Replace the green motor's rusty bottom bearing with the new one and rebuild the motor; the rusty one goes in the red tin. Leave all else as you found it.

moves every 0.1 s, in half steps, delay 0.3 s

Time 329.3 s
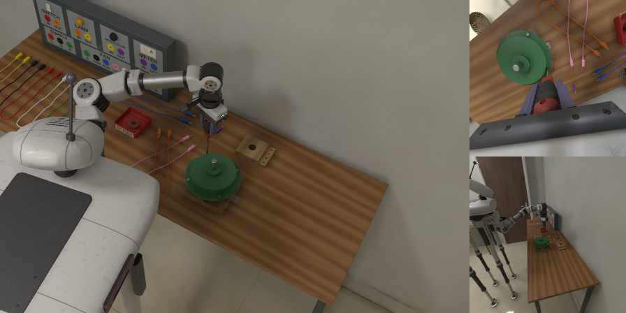C552 R504843543500600500438500579033e417808538

R500508502500620500500e498504502
R500508502500620500500e500506502
R502508502500622500500e498502500
R502508502498622500500e502512504
R502508502498622500500e500500500
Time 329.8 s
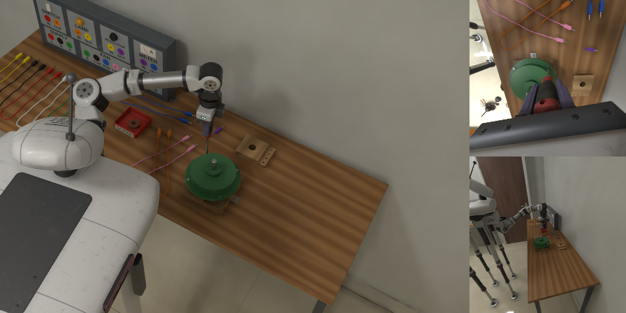C552 R503843543500600501539499592033e416808538

R502508502500620500500e500506502
R502508500500620500500e500500500
R502508500500614500500e500502500
R500508500498574500500e500502500
R500506500498530500500
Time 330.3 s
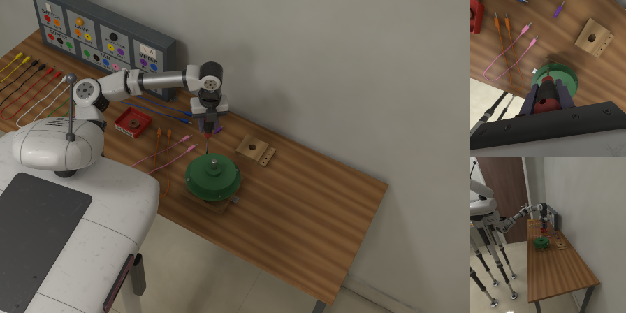C552 R504843544500600501599500510033e417808538

hold
hold
R500498500500504500500
R500492500500498500500
R500490500498456500500
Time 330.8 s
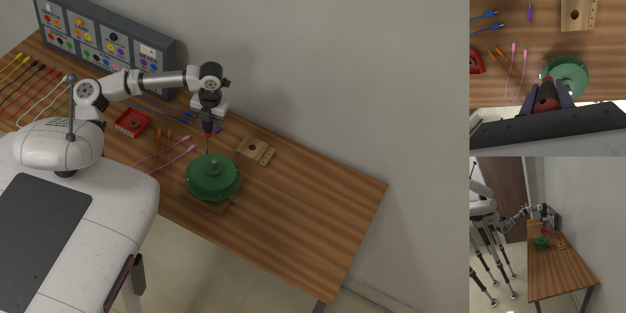C552 R504843544500600500594500467033e417808538

R500492498500408500500
R498498498500382502500
R498500498500376500500
R498500500500374500500e494478490
R500498500500376500500e496486494
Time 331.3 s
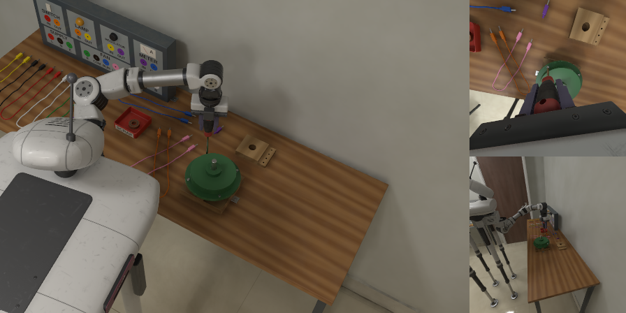C552 R504842543500600500600500508033e416805537

R502500498500376500500e500498500
R500500498500376500500e498496498
R500500498500376498500e500506502
R500500500500374500500e500502500
R502500498500374500500e502504502
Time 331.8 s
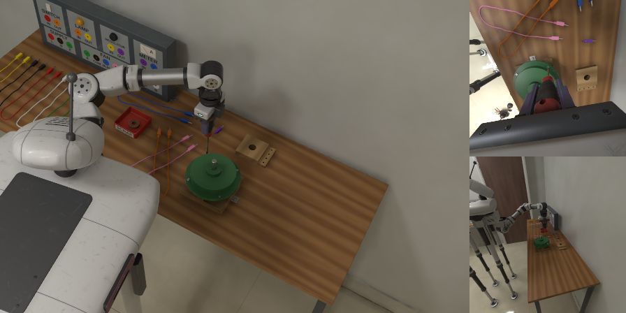C552 R504842543500600500537500593033e415799534

R502498498500374500500e502496498
R502500500500376500500e500498500
R500500502500376500500e502502502
R502500500500376500500e500500500
R502500500500374500500e502506502
